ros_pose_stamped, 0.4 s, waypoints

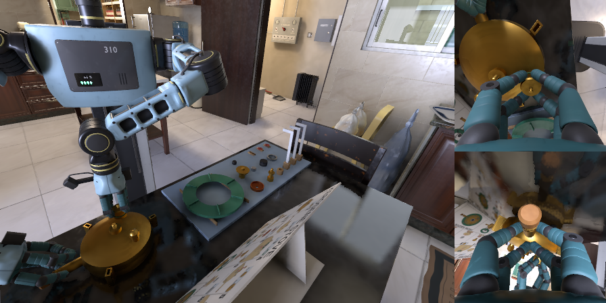R 495 -131 818, -5 78 -63, -88 -33 -34, 15, tips 19 -16 130, 19 14 130, -19 5 131, -19 -5 131. L 407 -11 864, 0 0 -100, -100 -2 0, 4, tips 21 8 130, 19 -12 131, -19 -8 130, -19 12 130. Base. Camera 892 77 1302, -78 37 -51, 40 92 5
right_pose: {position: {x: 0.4947, y: -0.1314, z: 0.8180}, orientation: {x: -0.780, y: 0.453, z: 0.242, w: 0.357}}
right_gripper: {position: 0.0146}
right_thumb: {thumb_x: 0.0185, thumb_y: -0.0164, thumb_z: 0.1301}
right_index: {index_x: 0.0186, index_y: 0.0144, index_z: 0.1301}
right_middle: {middle_x: -0.0186, middle_y: 0.0051, middle_z: 0.1307}
right_ring: {ring_x: -0.0186, ring_y: -0.0052, ring_z: 0.1308}
left_pose: {position: {x: 0.4070, y: -0.0114, z: 0.8636}, orientation: {x: -0.714, y: 0.701, z: 0.001, w: 0.002}}
left_gripper: {position: 0.0044}
left_thumb: {thumb_x: 0.0211, thumb_y: 0.0084, thumb_z: 0.1297}
left_index: {index_x: 0.0186, index_y: -0.0122, index_z: 0.1308}
left_middle: {middle_x: -0.0186, middle_y: -0.0083, middle_z: 0.1299}
left_ring: {ring_x: -0.0186, ring_y: 0.0115, ring_z: 0.1301}
base: {forward: 0.0000, left: 0.0000, turn_left: 0.000}

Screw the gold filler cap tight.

right_pose: {position: {x: 0.4946, y: -0.1315, z: 0.8181}, orientation: {x: -0.780, y: 0.453, z: 0.242, w: 0.357}}
right_gripper: {position: 0.0000}
right_thumb: {thumb_x: 0.0186, thumb_y: -0.0042, thumb_z: 0.1258}
right_index: {index_x: 0.0206, index_y: -0.0077, index_z: 0.1191}
right_middle: {middle_x: -0.0186, middle_y: -0.0166, middle_z: 0.1185}
right_ring: {ring_x: -0.0186, ring_y: 0.0166, ring_z: 0.1186}
left_pose: {position: {x: 0.4059, y: -0.0121, z: 0.8649}, orientation: {x: -0.647, y: 0.762, z: 0.002, w: 0.002}}
left_gripper: {position: 0.0000}
left_thumb: {thumb_x: 0.0182, thumb_y: 0.0013, thumb_z: 0.1264}
left_index: {index_x: 0.0186, index_y: 0.0045, index_z: 0.1235}
left_middle: {middle_x: -0.0186, middle_y: 0.0040, middle_z: 0.1238}
left_ring: {ring_x: -0.0186, ring_y: -0.0032, ring_z: 0.1233}
base: {forward: -0.0001, left: -0.0001, turn_left: 0.000}
